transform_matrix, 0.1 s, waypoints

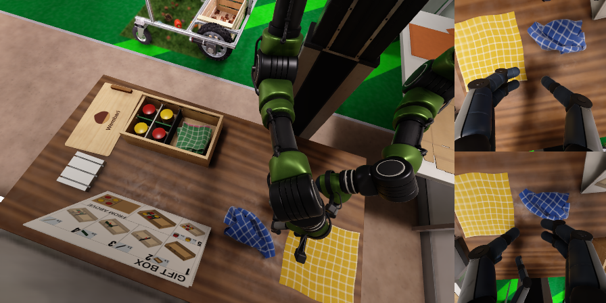R 511 -2 232, 9 0 -100, 5 -100 0, 34, tips 0 -26 145, 12 25 147, -12 25 147. L 416 59 192, 34 -6 -94, -26 -96 -3, 34, tips 0 26 145, 12 -25 147, -12 -25 146. Base. Camera 618 -184 813, -41 -8 -91, -35 94 7
right matrix: 0.995 0.051 0.086 0.511 0.052 -0.999 0.000 -0.002 0.085 0.005 -0.996 0.232; gripper: 0.034; thumb: 0.000 -0.026 0.145; index: 0.012 0.025 0.147; middle: -0.012 0.025 0.147
left matrix: 0.903 -0.261 0.341 0.416 -0.254 -0.965 -0.064 0.059 0.346 -0.029 -0.938 0.192; gripper: 0.034; thumb: 0.000 0.026 0.145; index: 0.012 -0.025 0.147; middle: -0.012 -0.025 0.146
base: 0.000 0.000 0.000

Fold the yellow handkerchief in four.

right matrix: 0.995 0.051 0.085 0.511 0.052 -0.999 0.000 -0.001 0.085 0.005 -0.996 0.196
left matrix: 0.903 -0.261 0.341 0.415 -0.255 -0.965 -0.062 0.060 0.345 -0.031 -0.938 0.156
